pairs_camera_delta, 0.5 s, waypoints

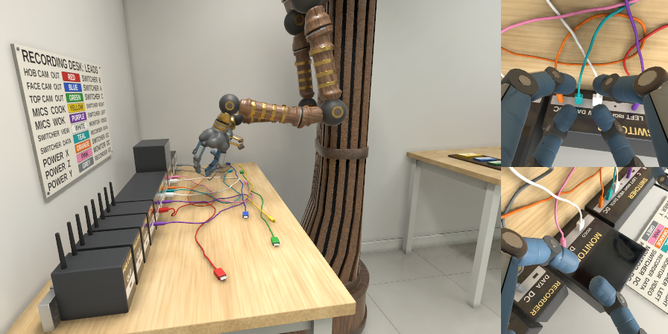R -211 -90 1509, -45 65 -60, -55 -74 -39, 24, tips 0 -22 163, 144 0 160, 0 21 163, -145 0 158. L -192 9 1217, -40 88 25, 76 47 -45, 33, tips 0 26 179, 26 0 179, 0 -26 178, -26 0 179. Base. Camera 436, -3 -97 -25

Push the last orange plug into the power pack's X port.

R: position x=-3 y=+27 z=-12 rotation rx=+11.3 ry=+5.1 rz=-16.2 grip=+1 thumb thumb_x=+0 thumb_y=+0 thumb_z=+0 index index_x=+3 index_y=+0 index_z=-3 middle middle_x=+0 middle_y=+1 middle_z=+0 ring ring_x=-1 ring_y=+0 ring_z=-1 | L: position x=+0 y=+0 z=+0 index index_x=+0 index_y=+0 index_z=+0 middle middle_x=+0 middle_y=+0 middle_z=+0 ring ring_x=+0 ring_y=+0 ring_z=+0 | base forward=+0 left=+0 turn_left=+0.0
